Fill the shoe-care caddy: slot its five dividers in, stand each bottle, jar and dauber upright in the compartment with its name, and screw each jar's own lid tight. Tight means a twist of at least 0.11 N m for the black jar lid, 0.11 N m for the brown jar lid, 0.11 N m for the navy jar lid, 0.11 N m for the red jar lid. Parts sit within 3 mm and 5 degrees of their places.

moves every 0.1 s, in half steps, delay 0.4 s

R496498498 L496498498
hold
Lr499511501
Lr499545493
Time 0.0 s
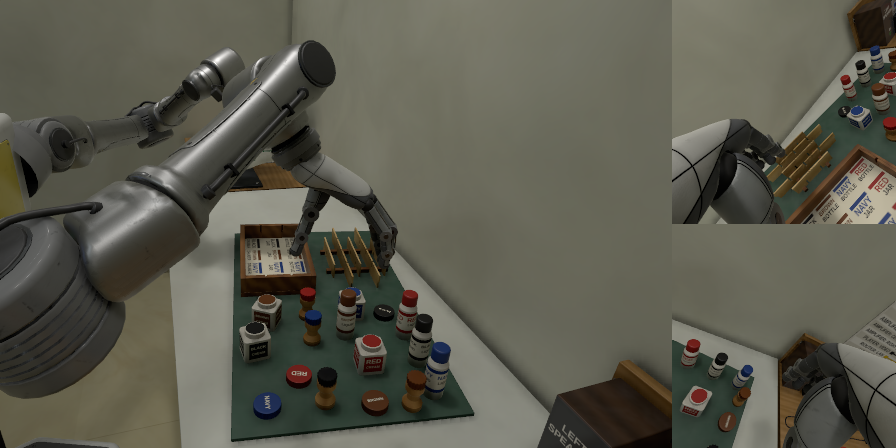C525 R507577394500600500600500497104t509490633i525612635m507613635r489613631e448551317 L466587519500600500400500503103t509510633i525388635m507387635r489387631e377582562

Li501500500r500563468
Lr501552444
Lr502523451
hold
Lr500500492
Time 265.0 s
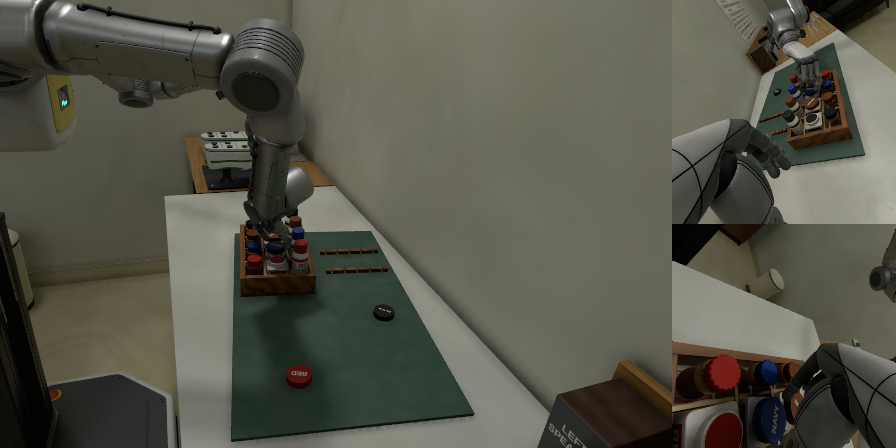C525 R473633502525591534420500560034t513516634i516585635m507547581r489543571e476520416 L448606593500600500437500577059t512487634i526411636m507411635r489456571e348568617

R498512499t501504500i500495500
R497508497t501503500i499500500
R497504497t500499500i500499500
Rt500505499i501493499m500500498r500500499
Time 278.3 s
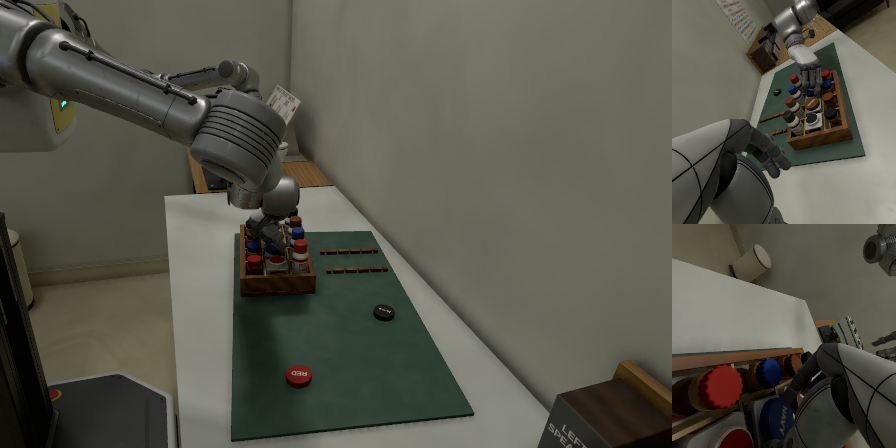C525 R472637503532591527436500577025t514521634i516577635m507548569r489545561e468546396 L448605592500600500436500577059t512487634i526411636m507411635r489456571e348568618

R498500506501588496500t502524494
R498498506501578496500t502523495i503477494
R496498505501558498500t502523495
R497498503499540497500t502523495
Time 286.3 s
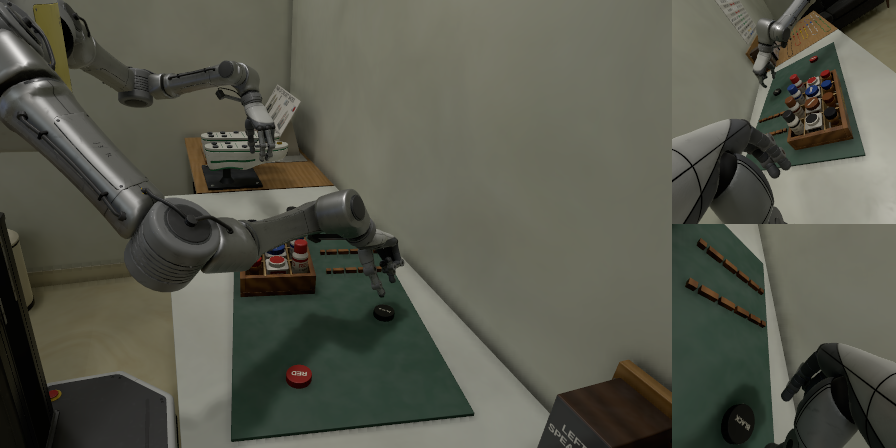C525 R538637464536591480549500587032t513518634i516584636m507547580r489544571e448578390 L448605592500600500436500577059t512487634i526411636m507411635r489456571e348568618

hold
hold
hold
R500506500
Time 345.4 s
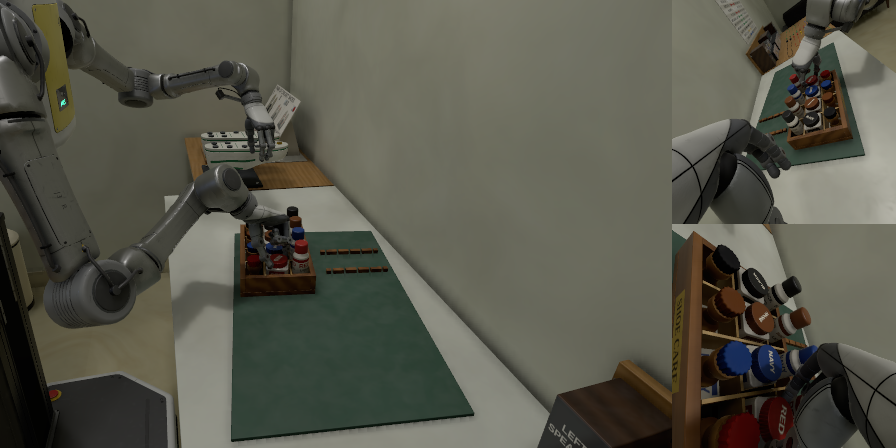C525 R476637488531591474565500576026t514521634i517577635m507548568r489545561e410609402 L448606593500600500436500577059t512487634i526411636m507411635r489456571e348568617

Rt501512498i501490498
R501498498t500504500i500497500
Rt500499500i500501500
hold
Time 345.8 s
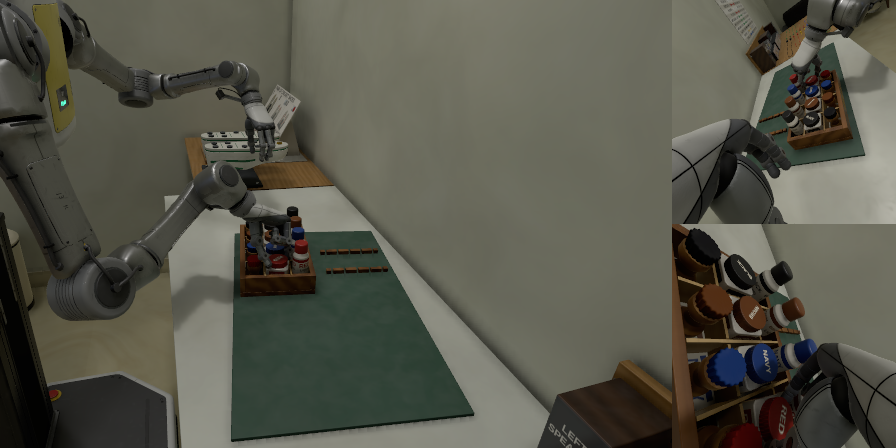C525 R476637488529591470572499569026t514521634i517577635m507548568r489546560e407612409 L448605592500600500436500577059t512487634i526411636m507411635r489456571e348568617

Ri500501500
Rt500500499i500501500
Rt500498500i500503500
R499496497t499496500i500506500m500499504r500499503
R499492497500496500500m500499506r500498506
R497486497500478500500t500499500m500500506r500497507
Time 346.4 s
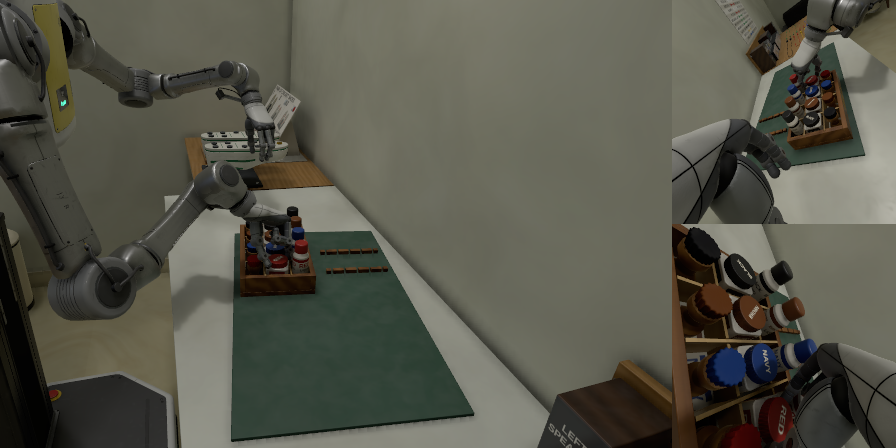C525 R476637488529591469573500569029t513518634i517579635m507548568r489546560e407612409 L448606593500600500436500577059t512487634i526411636m507411635r489456571e348568618

R495484496500454500500t500501500m500500507r500499506
R494488492502436501500m500500506r500500505e551458410
R495494490502424501500r500500503
R496498488502410501500m499500502r500500502
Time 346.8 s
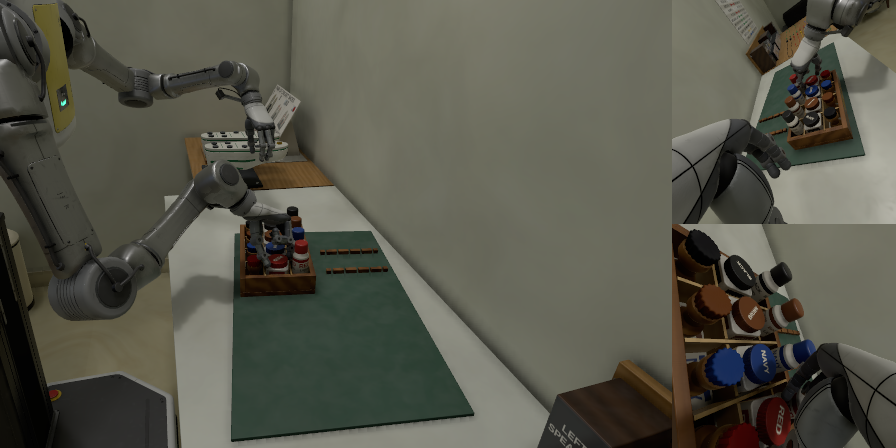C525 R476636488531590471568500573035t513515634i517585635m507547573r489544566e409611407 L448606593500600500436500577059t512487634i526411636m507411635r489456571e348568618

R497498490501398503500
R498498489501394503500
R500498487501396503500
R503498486501406504500e630330481
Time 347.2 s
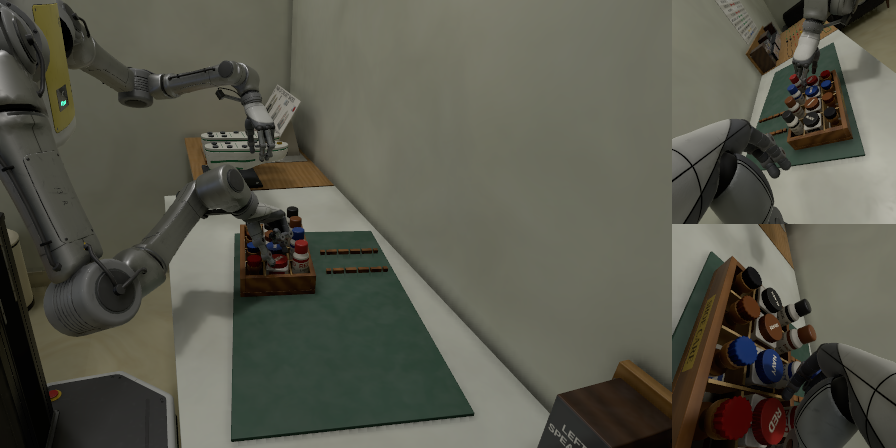C525 R475634488542590490522500598034t513516634i517585635m507547579r489543571e421600387 L448605592500600500436500577059t512487634i526411636m507411635r489456571e348568617

R505496487501416504500e612350513
R504494489501428504500e584388532
R503494492501440504500
R499494497501464504500
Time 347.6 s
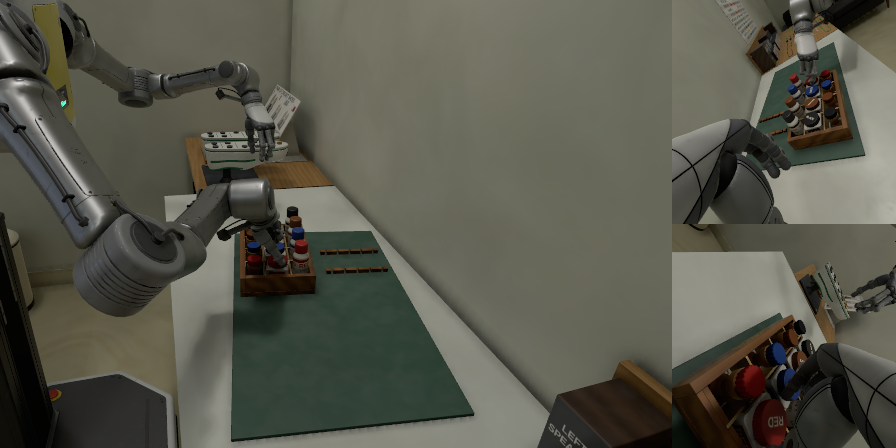C525 R475635487539590519452502588034t513516634i517585635m506547580r489544571e446569375 L448605592500600500436500577059t512487634i526411636m507411635r489456571e348568618

R498496499501484504500
hold
hold
R498506499500500500500t500501500i499499500
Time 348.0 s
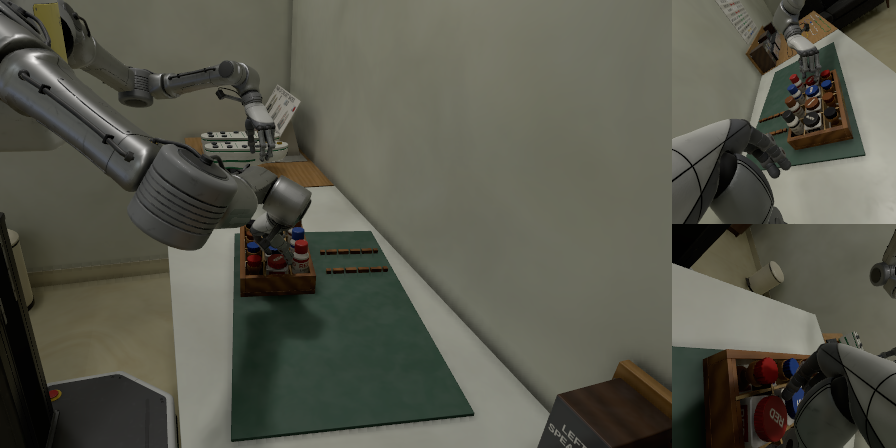C525 R476634486527590534421501561034t513516634i517585635m506547580r489544571e458554380 L448606593500600500436500577059t512487634i526411636m507411635r489456571e348568617

R498512499t501504500i500496500
R496512499i500495500
R498508499t501504500
Rt501503500i500496500
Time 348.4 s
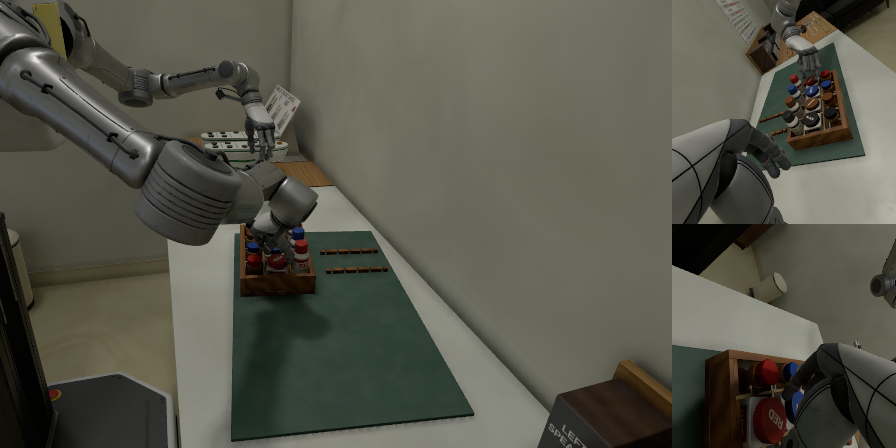C525 R476634486525591534420500560034t513516634i517585635m506547580r489544571e458554380 L448605592500600500436500577059t512487634i526411636m507411635r489456571e348568617

Rt501503500i500501500
Ri500496500
Rt501512498i501487498m501500498r500500497
Rt501520495i502479495m501500496
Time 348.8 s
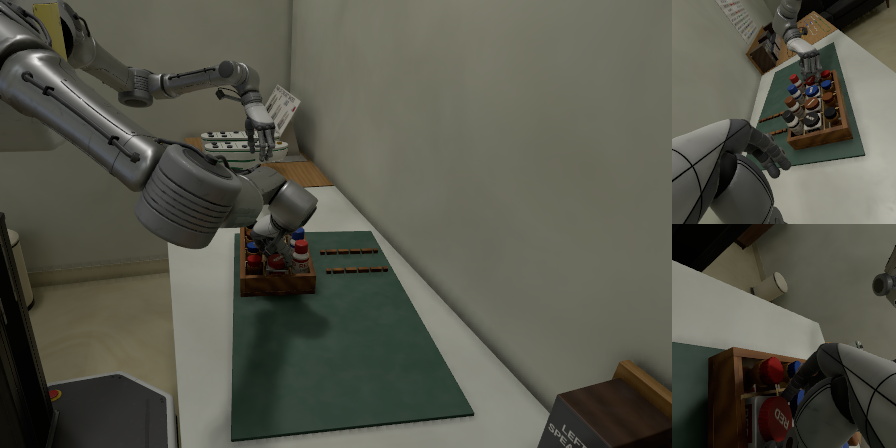C525 R476636487525591534420500560028t514520634i517581635m506547580r489544571e458555381 L448605592500600500436500577059t512487634i526411636m507411635r489456571e348568617

R496500499500504500500t501521495i502478495r500500497
R496502499500526500500t502523494i503477494m500500497r500500497
R494502500500550500500t502523495m500500497r500500497
R491502501500564500500t502522495m500500497r500500497
R490502505501572498500t501522495m500500497r500501497e418608473
R492502506501580498500t502523495m500500497r500501497e391644489
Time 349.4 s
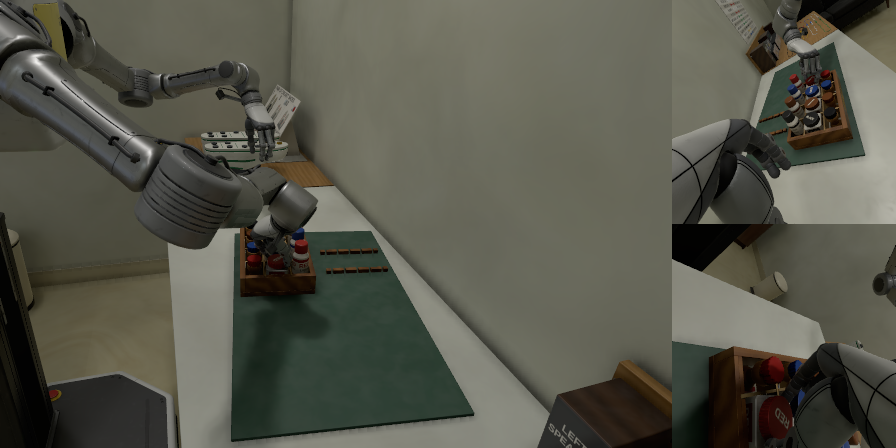C525 R476637487526591533422500562025t514522634i516579635m507547576r489544568e457556380 L448606593500600500436500577059t512487634i526411636m507411635r489456571e348568617

R494502504503584499500t502524495m500500497r500501497e380652515
R496500505501588496500t502524495m500500497
R498500506501586496500t502524494m500501497r500501498
R499500504499568496500t502524494
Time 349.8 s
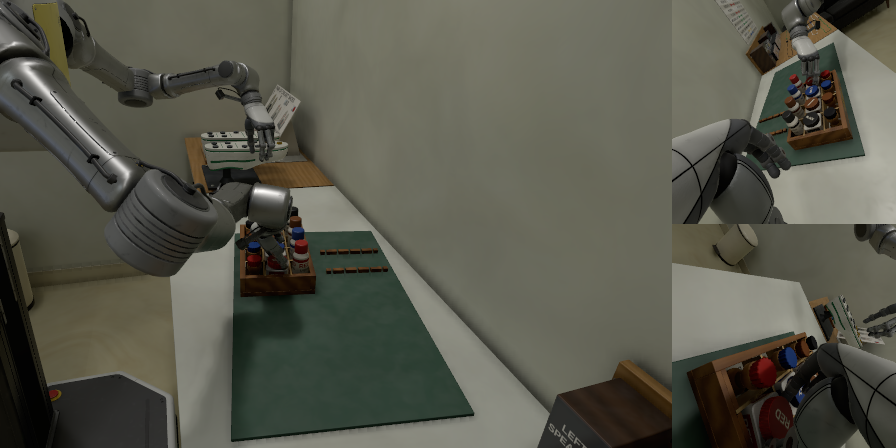C525 R475637487537591517457500590025t514522634i517578635m507547572r489544564e443574375 L448605592500600500436500577059t512487634i526411636m507411635r489456571e348568618

R497500501499546497500t502524494r500501499
R498500499499534497500t502524494
R500500500499532497500t502523494i501478495
R498500499499532497500t502523494
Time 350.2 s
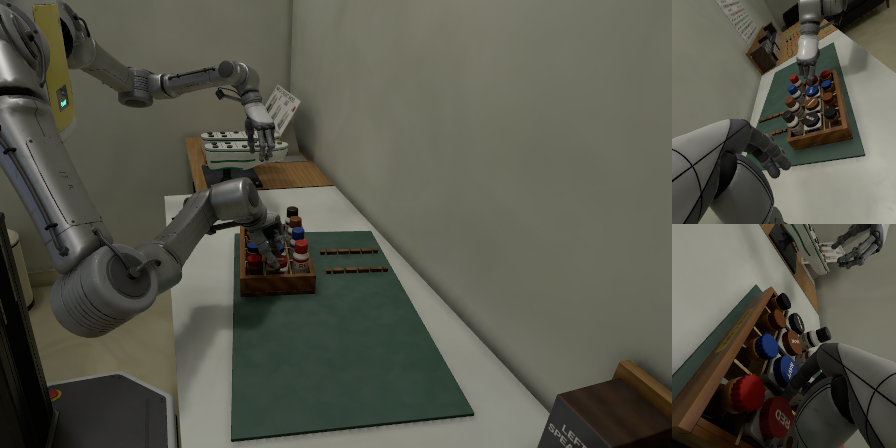C525 R475637487541591497508500600025t514522634i518578635m507548569r489545561e426594382 L448605592500600500436500577059t512487634i526411636m507411635r489456571e348568618

R498500499498530499500t502523494
R500500500500530500500t502523494
R500500500500530500500t502523494
R501500498498520499500t502524494
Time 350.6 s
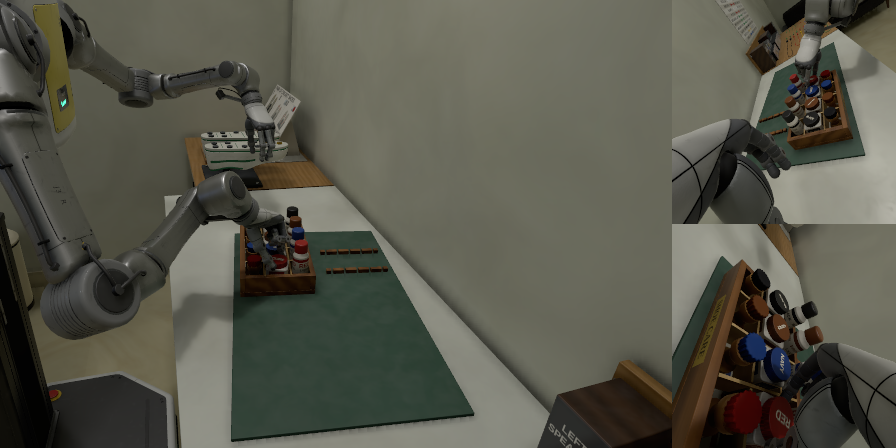C525 R475637487539591484538500592025t514522634i517578635m507548568r489546560e415605393 L448606593500600500436500577059t512487634i526411636m507411635r489456571e348568617

R501502496t502524494
Rt502524494
Rt502524494
R502500494500500500500t502524494
